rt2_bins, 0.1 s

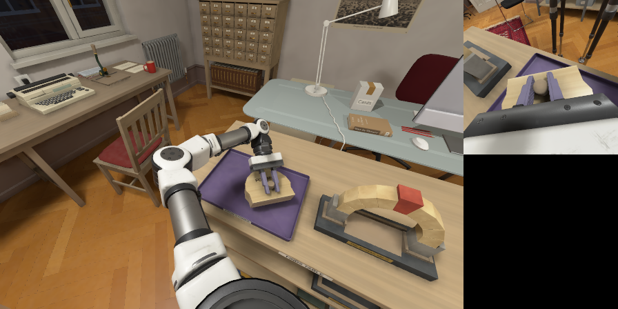R 661 -11 91, -74 -39 -55, -47 88 1, 25. Base. Camera 250 22 619, 70 19 -68, 26 -97 0

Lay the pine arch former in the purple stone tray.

0 128 128 126 128 128 128 234 128 128 128
